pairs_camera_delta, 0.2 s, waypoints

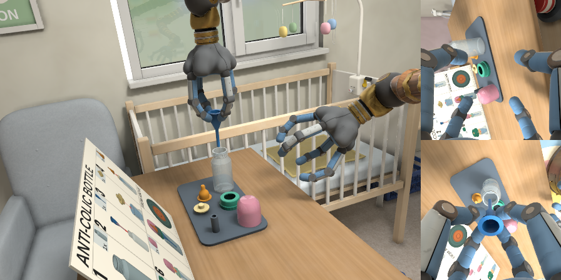R 13 -70 850, 12 92 37, 60 23 -77, 29, tips 0 -25 178, 24 0 179, 0 23 179, -24 0 178. L 222 43 861, -74 57 36, 56 23 79, 104, tips 0 62 179, 61 0 179, 0 -61 179, -62 0 178. Camera 497, -12 -92 -38

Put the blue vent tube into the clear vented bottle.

R: position x=+3 y=+23 z=+10 rotation rx=+0.5 ry=+0.0 rz=-0.2 grip=-15 thumb thumb_x=+0 thumb_y=+5 thumb_z=-2 index index_x=-8 index_y=+0 index_z=-4 middle middle_x=+0 middle_y=-8 middle_z=-4 ring ring_x=+8 ring_y=+0 ring_z=-3 | L: position x=+0 y=+0 z=+0 grip=+1 thumb thumb_x=+0 thumb_y=+0 thumb_z=-1 index index_x=+1 index_y=+0 index_z=+0 middle middle_x=+0 middle_y=-1 middle_z=+0 ring ring_x=+0 ring_y=+0 ring_z=+0
